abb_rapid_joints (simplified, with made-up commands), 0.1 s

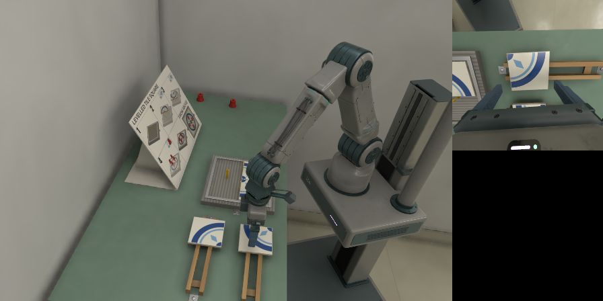R joints -15 24 7 113 -5 43 44, 486 162 78, 0 -1 -100, 33 95 -1, 110. Torso joints 499. Base. Camera 809 797 915, -26 -74 -62, -96 27 7
MoveAbsJ [-14.8,24.1,7.5,113.0,-5.2,43.1,44.4], v10, fine, tool0;
g_MoveTo 110.0;
Set_torso [498.7];
Set_base [0.0,0.0,0.0];

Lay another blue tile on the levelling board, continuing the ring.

MoveAbsJ [-15.0,25.2,7.3,112.9,-4.7,41.9,45.6], v100, fine, tool0;
